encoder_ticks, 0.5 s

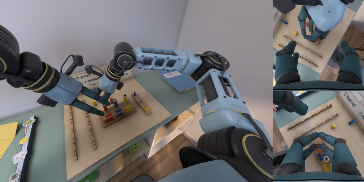R joints 105 51 -87 118 -79 64 -81, 458 -52 173, 28 50 -82, 87 -49 -1, 0, tips 19 -6 130, 19 7 130, -19 12 131, -19 -12 131. L joints 94 26 -60 113 -87 94 -62, 395 -17 232, 23 -39 -89, -87 -50 0, 112, tips 18 65 131, 19 -65 131, -19 -65 131, -19 65 131. Torso joints 583. Base. Camera 126 -43 471, 64 -38 -67, -51 -86 0
3244,2624,1059,3388,1144,2778,1127,0,19,-6,130,19,7,130,-19,12,131,-19,-12,131,3116,2348,1367,3339,1059,3121,1345,112,18,65,131,19,-65,131,-19,-65,131,-19,65,131,583,0,0,2048

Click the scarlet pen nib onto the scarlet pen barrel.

3234,2624,1052,3393,1131,2767,1130,0,19,-4,130,19,4,129,-19,5,129,-19,-6,129,3116,2348,1367,3339,1059,3121,1345,112,19,65,131,19,-65,131,-19,-65,131,-19,65,131,583,0,0,2048
